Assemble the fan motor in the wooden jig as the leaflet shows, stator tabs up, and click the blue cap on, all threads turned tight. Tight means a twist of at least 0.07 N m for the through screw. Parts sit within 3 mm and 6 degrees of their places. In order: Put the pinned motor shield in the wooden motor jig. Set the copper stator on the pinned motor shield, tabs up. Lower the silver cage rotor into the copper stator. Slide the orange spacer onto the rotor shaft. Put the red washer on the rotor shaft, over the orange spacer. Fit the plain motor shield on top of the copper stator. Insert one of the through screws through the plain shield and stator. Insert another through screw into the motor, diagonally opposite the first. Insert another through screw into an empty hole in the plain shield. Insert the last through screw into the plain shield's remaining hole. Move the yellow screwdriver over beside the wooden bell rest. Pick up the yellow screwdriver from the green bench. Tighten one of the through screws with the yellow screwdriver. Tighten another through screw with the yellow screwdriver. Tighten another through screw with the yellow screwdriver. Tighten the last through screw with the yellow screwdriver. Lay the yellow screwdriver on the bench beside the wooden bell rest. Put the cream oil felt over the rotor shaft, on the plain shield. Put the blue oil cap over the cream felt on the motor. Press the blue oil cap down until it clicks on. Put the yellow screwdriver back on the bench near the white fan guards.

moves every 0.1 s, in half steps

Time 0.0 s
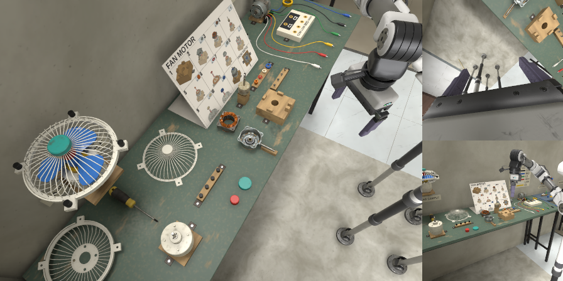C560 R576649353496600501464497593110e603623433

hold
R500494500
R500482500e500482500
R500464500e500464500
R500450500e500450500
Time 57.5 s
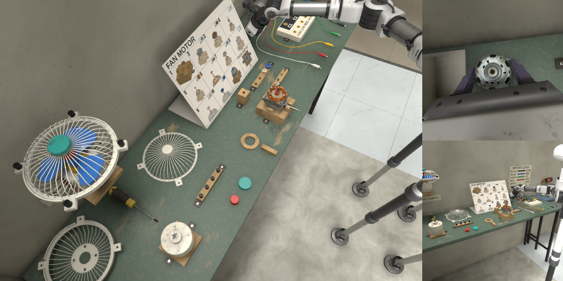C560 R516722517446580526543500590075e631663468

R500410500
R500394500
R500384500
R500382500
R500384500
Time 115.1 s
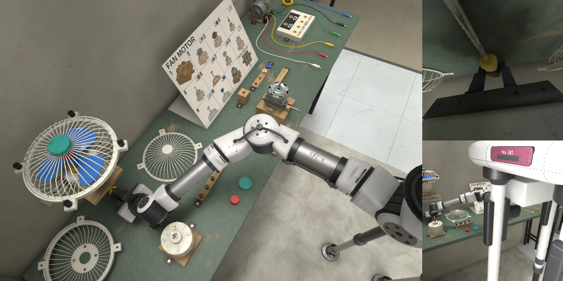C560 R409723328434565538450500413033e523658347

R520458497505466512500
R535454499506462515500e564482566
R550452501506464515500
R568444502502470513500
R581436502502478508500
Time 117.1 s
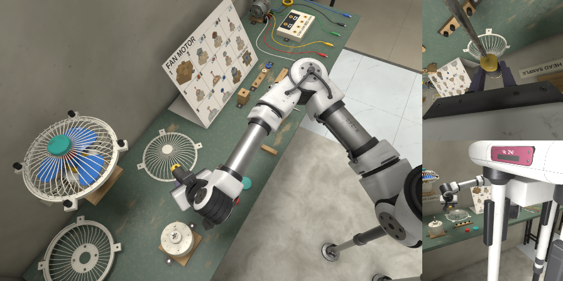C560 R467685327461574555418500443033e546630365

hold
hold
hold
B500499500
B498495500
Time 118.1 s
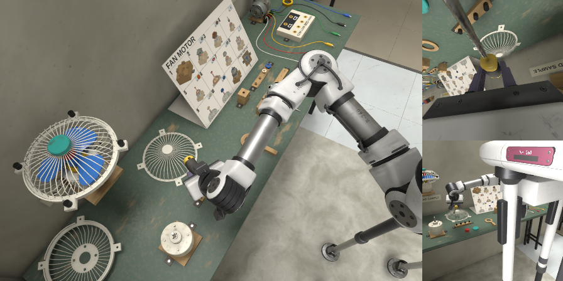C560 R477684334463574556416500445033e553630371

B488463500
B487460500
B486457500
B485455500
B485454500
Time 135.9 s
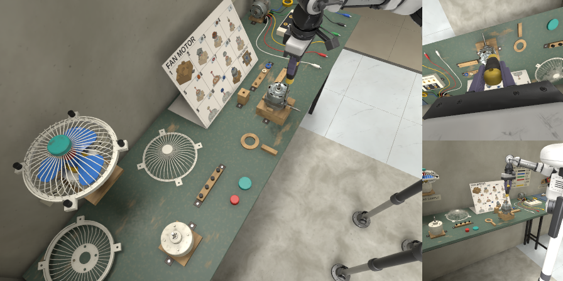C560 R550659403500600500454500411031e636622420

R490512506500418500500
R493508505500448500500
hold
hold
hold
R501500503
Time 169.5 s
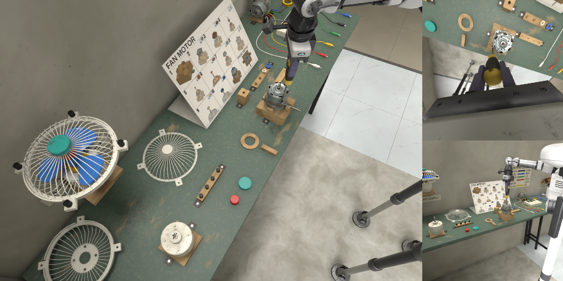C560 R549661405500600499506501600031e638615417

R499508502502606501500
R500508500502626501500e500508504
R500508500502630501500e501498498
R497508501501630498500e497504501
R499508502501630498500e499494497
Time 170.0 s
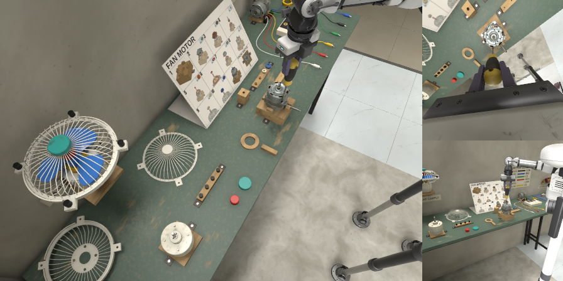C560 R549661404500600499590501543031e638615417

R499508502501630498500e498506503
R499508502502630501500e500500500
R499504502500632500500e497504501
R499500502501616498500e498500499
R500498500501532498500
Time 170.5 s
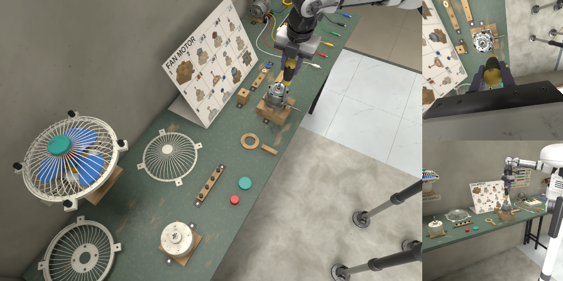C560 R548661405500600499583500445031e637615417

R500498500503438499500
R501498498502384501500
R502498501500372500500e497526510
R502500501500372500500
R502500501501372498500
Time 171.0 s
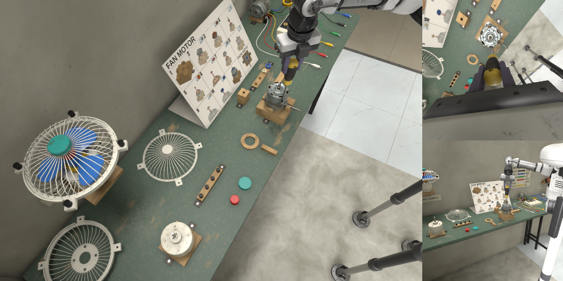C560 R549661404500600499592500539031e636621420

R500500500501372498500e494512503
R501500503500370500500e499504502
R501500503500370500500
R501500503500372500500e503498499
R499502502503372499500
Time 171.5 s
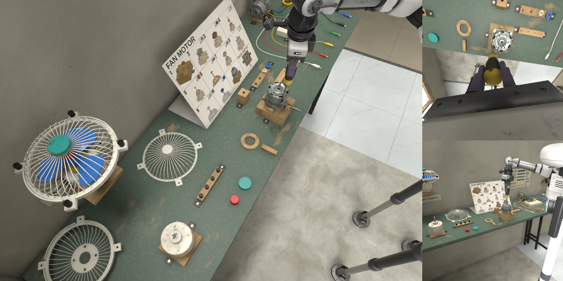C560 R549661405500600499506501600031e635624420

R499500502502372501500e506488497
R499500502502370501500
R499500502502370501500e502502501
R499502502502370501500e500498500
R497502501502372501500
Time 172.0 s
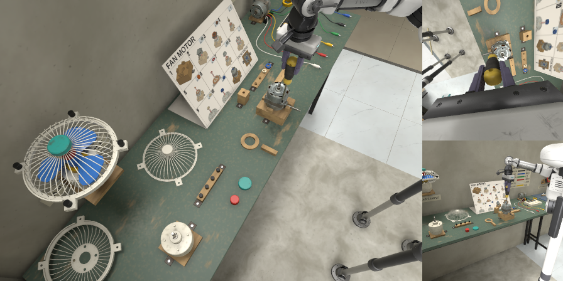C560 R549661405500600499413501550031e635624420

R497500501502372501500e501496498
R497502501502370501500e498498499
R499500502500370500500e501494498
R499500502502372501500e503496499
R497500501502372501500
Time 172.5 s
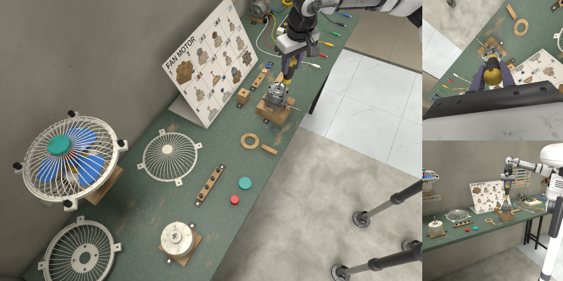C560 R549661405500600499417500444031e635623420

R498502499502370501500e498498499
R498506499500370500500e500500500
R498508499500380500500
R498508499502420501500
hold
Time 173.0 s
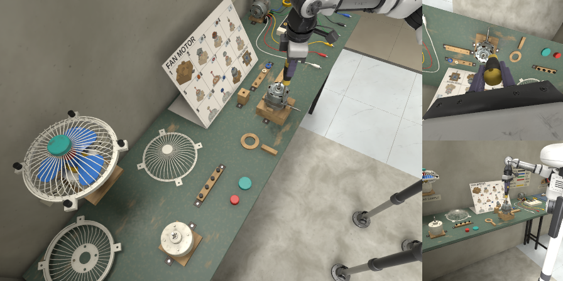C560 R548662405500600500493500400031e634625421

hold
R499506502
R499506502500500500500
hold
hold
R499508502500550500500
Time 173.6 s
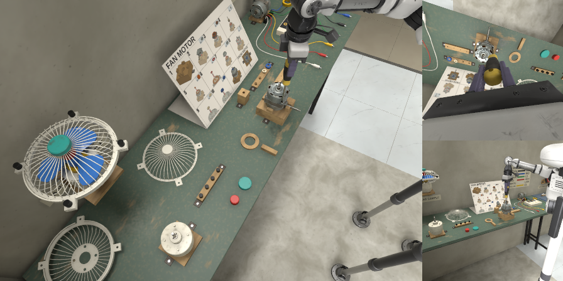C560 R548662405500600500494500400031e634626421

R499508502500600500500
R499508502501630503500
R501508503502632501500
R501508503502632501500e514462487
R501508503502632501500e515458486
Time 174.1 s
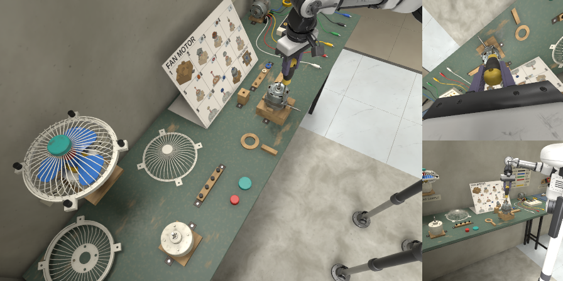C560 R548662405500600500414500449031e636618418

R501508503502632501500e508480493
R499508502502632501500e505492498
R499508502502632501500e501506503
R499508502502626501500e504502500
R501508503502600501500
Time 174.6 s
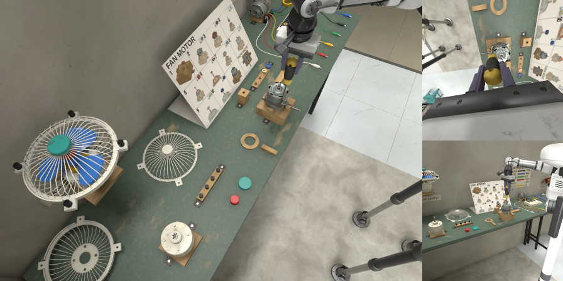C560 R549662405500600500416501554031e637616417

R501508503502568501500
R499508502502550501500e502512505
R499508502502546501500e495520509
R499508502502546501500
R499508502502550501500
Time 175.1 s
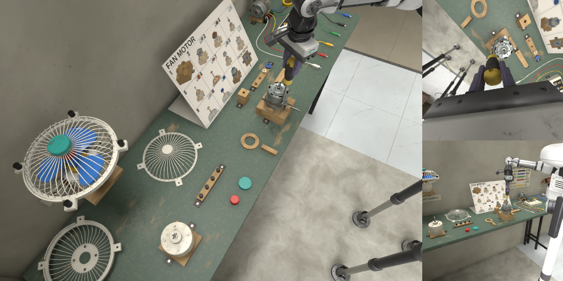C560 R549662405500600499450501586031e637616418

R500508500502578501500e504492498
R499508502502608501500e504500500
R500508500502628501500e502504501
R499508502502626501500e501506503
R499508502503600499500
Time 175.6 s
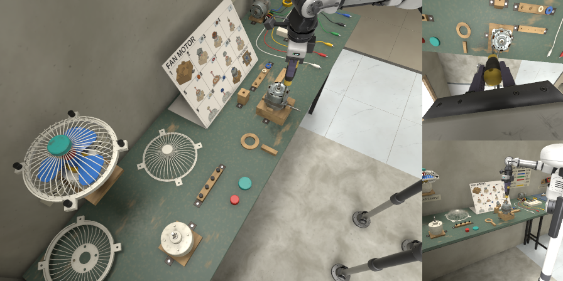C560 R549662404500600499533501594031e638615417

R499508502500568500500
R499508502502550501500e501498498
R500508500502546501500e499516506
R499508502503546499500e496518507
R499508502501550498500e499502502
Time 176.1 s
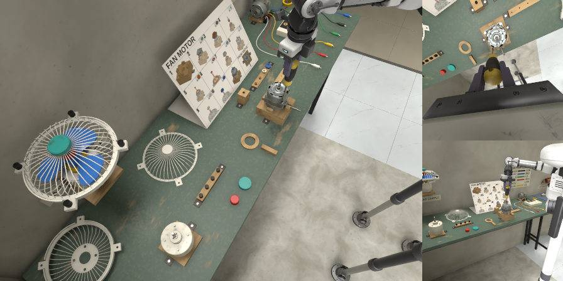C560 R549662404500600499573500569031e637616418

R499508502500578500500e501496498
R499508502502608501500e503498499
R499508502502626501500e502494497
R499508502500632500500e500500500
R499504502500632500500e501496498
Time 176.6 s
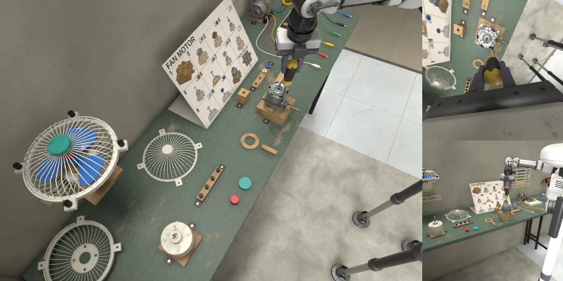C560 R548662404500600499599500489031e637615417

R499500502500616500500e498508503
R500498500501534498500
R500498500501442498500
R500498500500384500500
R502500501500372500500
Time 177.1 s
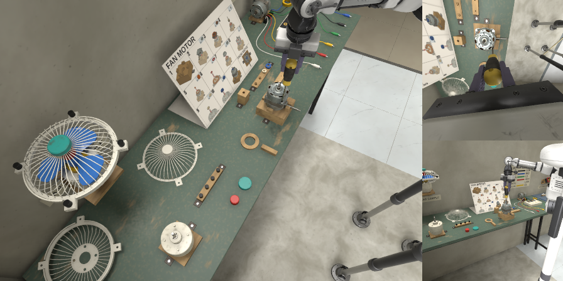C560 R548661404500600499599500483031e636619419

R502500501500372500500
R502500501500372500500
R502500501500372500500e499506502
R502500501502370501500e500498500
R502500501502370501500e504488498
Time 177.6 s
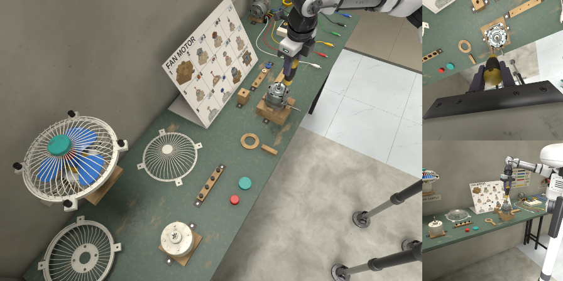C560 R549661405500600499559501581031e635624420

R499500502503370499500e501496498
R499502502501372498500
R499502502501372498500e498498499
R499502502500372500500
R501500503502370501500e506486497
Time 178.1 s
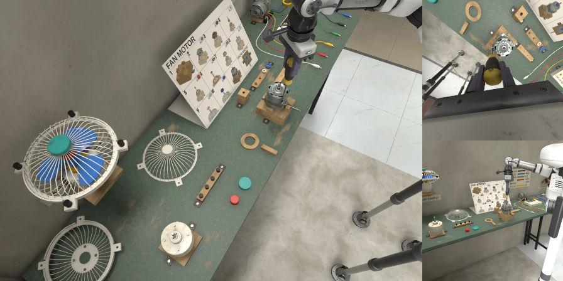C560 R549661405501600499454501589031e635624420

R499500502502370501500
R498500503502372501500e498498499
R496502502502372501500e501494498
R497500501502370501500
R497500501502370501500e500500500
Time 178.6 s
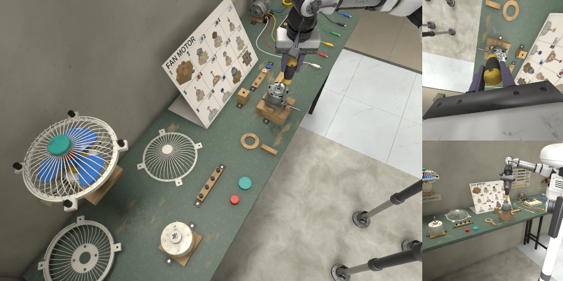C560 R549661405500600499400500497031e635624420

R497502501502370501500e500502500
R497502501500372500500e499506502
R498502499502372501500e503496499
R498506499502370501500
R500508500502378501500
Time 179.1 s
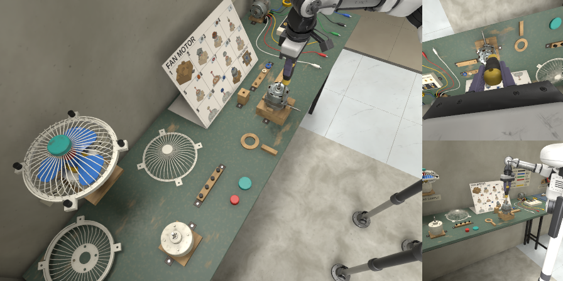C560 R548661405500600500458500409031e635624420

R499508502500420500500
R499506502
R500506500502494501500
R500506500502500501500
hold
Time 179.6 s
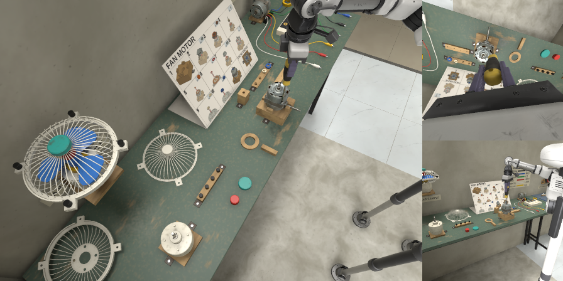C560 R548662405500600500493500400031e634627421

R499508502500528500500
R499508502500576500500e509480496
R499508502500614500500e514466492
R499508502502628501500
R499508502502630501500
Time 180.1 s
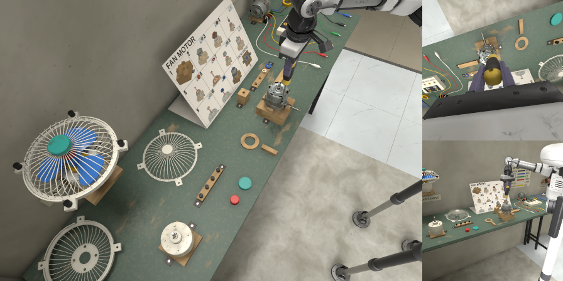C560 R548662405500600500435500424031e635621419

R501508503502632501500
R501508503501632503500
R501508503501632503500e509488496
R501508503502632501500e508492498
R499508502502632501500e502502501
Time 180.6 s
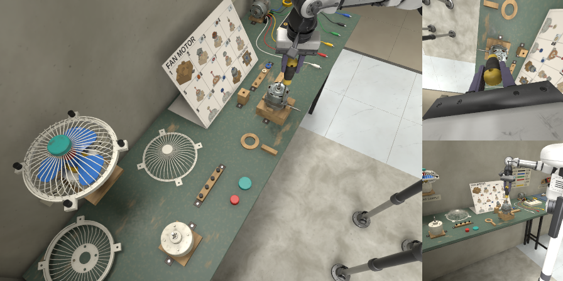C560 R549662405500600500403500524031e637616417

R499508502502632501500e503498499
R499508502502632501500e501506503
R501508503502632501500e504500500
R500508500502632501500e502506504
R500508500502632501500e503498499
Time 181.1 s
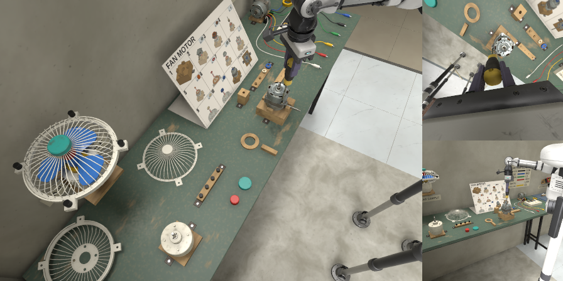C560 R549662405500600499479501598031e637616418

R500508500502632501500e501496498
R499508502502632501500e503500499
R499508502500632500500e500500500
R499508502500632500500e499504502
R500508500503632499500e499502502
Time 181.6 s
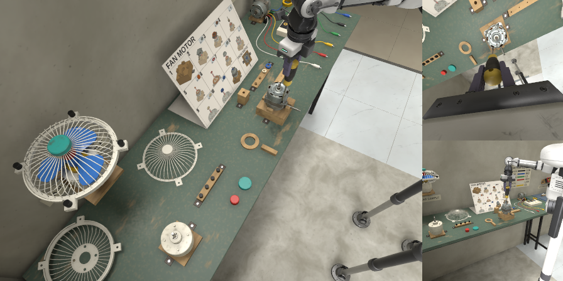C560 R549662404500600499578501562031e638615417

R500508500503632499500e499506502
R499508502500632500500e502502501
R499506502500632500500e499504502
R499502502500632500500
R499498502501578498500
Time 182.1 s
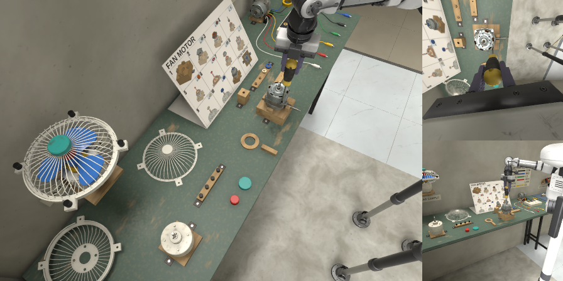C560 R548662404500600499590500457031e637615417

R500498500500484500500
R500498500500406500500
R502500501500376500500
R502500501500372500500
R502500501503372499500
